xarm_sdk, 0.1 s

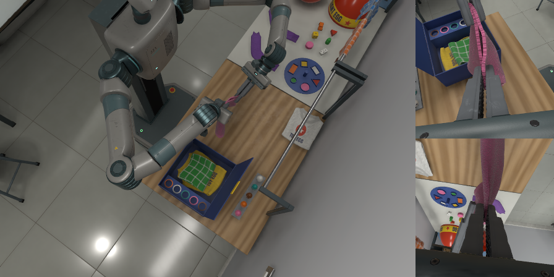R 501 -63 422, 1 62 -79, -100 1 0, 5. L 518 8 372, -21 -71 -67, -96 29 0, 5. Base. Camera 709 -545 1586, -15 26 -95, 84 55 1
right.set_servo_cartesian([501.4, -63.1, 421.5, -179.8, 38.3, -90.3])
right.set_gripper_position(33)
left.set_servo_cartesian([518.4, 8.5, 372.2, -180.0, -47.7, -106.6])
left.set_gripper_position(33)
base.move(0.0, 0.0, 0.0)

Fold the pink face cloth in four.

right.set_servo_cartesian([501.3, -63.6, 421.8, -180.1, 38.2, -90.5])
right.set_gripper_position(0)
left.set_servo_cartesian([511.3, 11.3, 371.6, -179.8, -48.8, -97.8])
left.set_gripper_position(0)
base.move(0.1, 0.1, 0.0)
